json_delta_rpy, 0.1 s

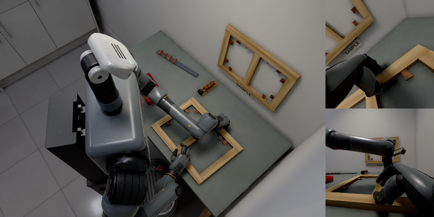R 267 34 42, 16 81 -57, 82 21 52, 25, tips 17 26 123, 25 67 124, 6 68 124, -13 40 67. L 505 112 21, 0 1 -100, -89 -46 0, 29, tips 16 -25 123, 26 -71 125, 6 -71 125, -14 -42 57. Base. Camera 170 -385 1226, 4 49 -87, 99 -16 -5

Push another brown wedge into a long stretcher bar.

{"right": {"grip": 0.34}, "left": {"grip": 0.14, "thumb": {"thumb_x": 0.0, "thumb_y": 1.5, "thumb_z": 0.1}}}
